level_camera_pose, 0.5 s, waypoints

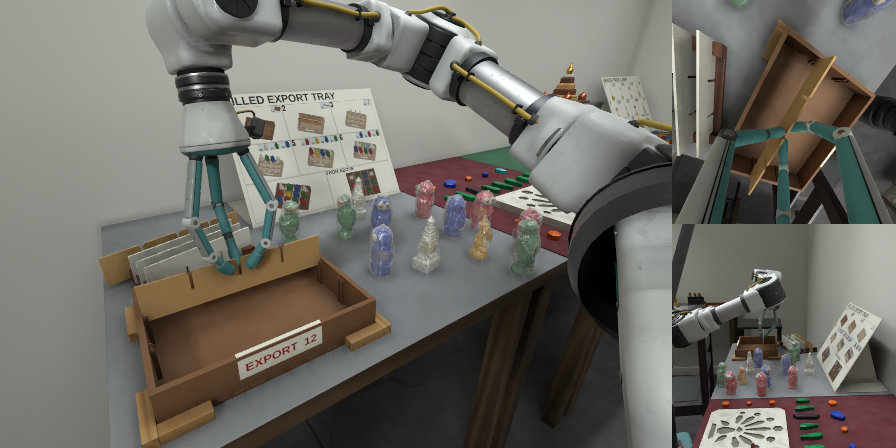R -133 237 401, 10 98 -15, 53 -18 -83, 10, tips 0 -4 197, 14 7 199, -14 7 199. Base. Camera 320, 0 41 91, 100 1 0
R467559350510598485553482417010t500500500i500500500m500500500 B500500500

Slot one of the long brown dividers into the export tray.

R467564350510598485553482417007t500507498i500495499m500494499
